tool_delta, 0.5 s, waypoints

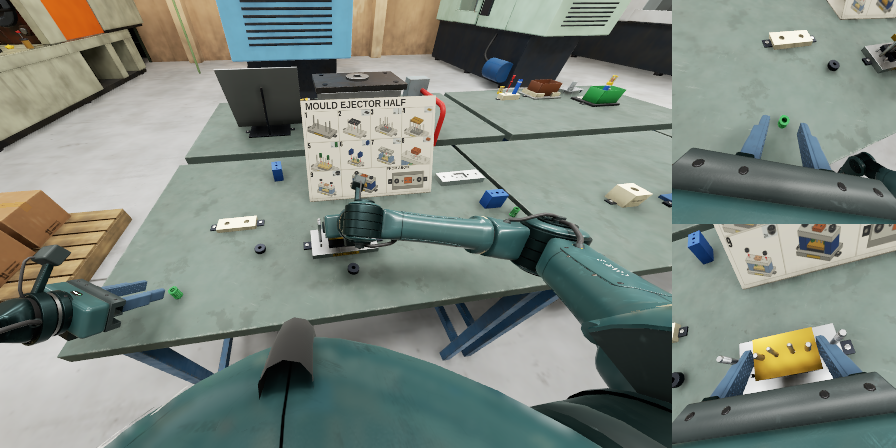R 21 416 399, -11 74 66, 99 1 15, 86. L -375 411 217, 26 71 65, 93 -1 -36, 40. Base. Head -9 46. Camera 1343, 0 71 70, 100 0 0

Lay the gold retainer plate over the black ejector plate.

R485500516500500500490 L500500500500501501500 B500500500
